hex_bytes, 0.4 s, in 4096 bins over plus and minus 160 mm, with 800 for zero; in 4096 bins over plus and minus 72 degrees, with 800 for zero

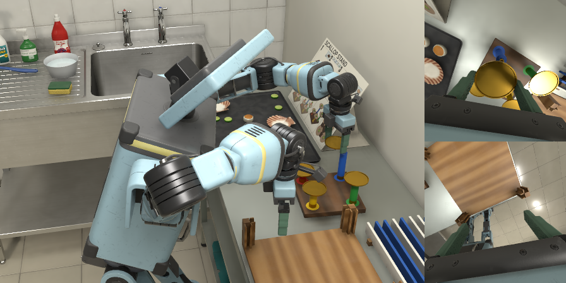R 152 902 1043, 0 100 0, -2 0 -100, 110. L 387 1021 1526, 1 100 -1, 41 -1 -91, 75. Base. Camera 2092, -1 55 83, 100 1 0

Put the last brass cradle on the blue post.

80080080080080080000086280C811800800800605800800800
